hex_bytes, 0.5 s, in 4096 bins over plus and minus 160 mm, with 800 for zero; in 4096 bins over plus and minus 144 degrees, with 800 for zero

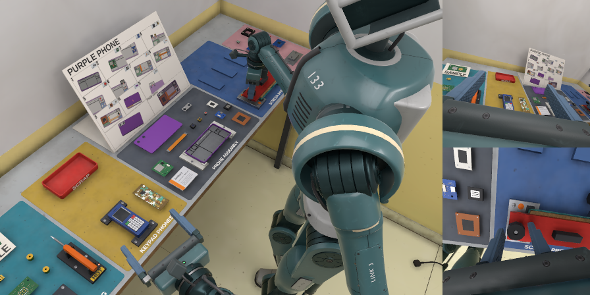R 169 940 1108, 0 100 0, 20 0 98, 43. L -99 725 398, -66 7 75, 74 -12 66, 110. Base. Camera 993, 5 75 66, 100 -6 0

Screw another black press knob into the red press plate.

8128CF66A8008007129CA800800800800800800000800800800
